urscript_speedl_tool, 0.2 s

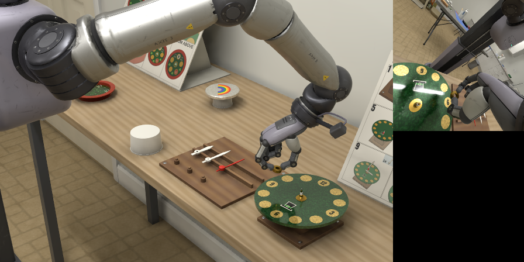R 132 646 1050, -3 100 1, -100 -3 -2, 6, tips 15 26 91, 16 50 92, 5 38 53, -8 35 47. Base. Camera 747, -2 47 88, 100 4 0

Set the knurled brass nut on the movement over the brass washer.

speedl(in_tool([0.091, -0.103, 0.037, 0.04, 0.00, -0.17]), a=5)
rq_move(255)
set_thumb([0.000, 0.000, 0.000])
set_index([0.000, 0.000, 0.000])
set_middle([0.000, 0.000, 0.000])
set_ring([0.000, 0.000, 0.000])
set_base([0.000, 0.000, 0.00])
